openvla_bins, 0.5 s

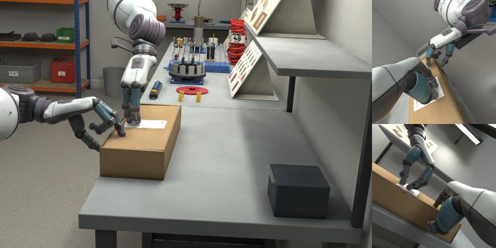R -198 39 1288, 65 75 15, 76 -60 -25, 30, tips 21 23 153, 21 93 155, 9 54 93. L -148 -25 1399, -2 96 29, 8 -29 95, 8, tips 19 -43 153, 30 -72 155, 6 -73 154. Base. Camera 1221, 4 -96 -29

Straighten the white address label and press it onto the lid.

128 128 128 128 128 128 32 128 128 128 128 128 127 128 128 128 127 134 106 128 128 128 0 129 126 128 128 128 128 128 128 128 128 128 128
